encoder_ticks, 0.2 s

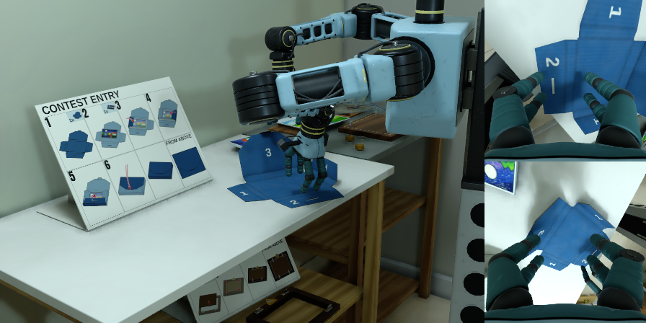R joints 98 45 -99 106 -78 84 63, 437 -144 942, -11 7 -99, -99 6 11, 70, tips 19 -43 129, 19 43 129, -19 43 129, -19 -43 129. L joints 81 33 -106 131 -125 72 66, 332 26 839, 22 -18 -96, 74 -60 28, 57, tips 19 35 131, 19 -38 131, -19 -39 131, -19 39 131. Torso joints 673. Base. Camera -155 1505 1394, 38 -87 -31, -92 -40 -1
3161,2558,919,3250,1158,3009,2768,70,19,-43,129,19,43,129,-19,43,129,-19,-43,129,2973,2421,840,3539,625,2871,2798,57,19,35,131,19,-38,131,-19,-39,131,-19,39,131,673,0,0,2048

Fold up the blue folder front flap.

3155,2541,912,3304,1117,2992,2713,70,19,-43,129,19,43,129,-19,43,129,-19,-43,129,2942,2389,798,3622,501,2910,2924,36,19,24,131,19,-26,131,-19,-27,131,-19,27,131,674,0,0,2048
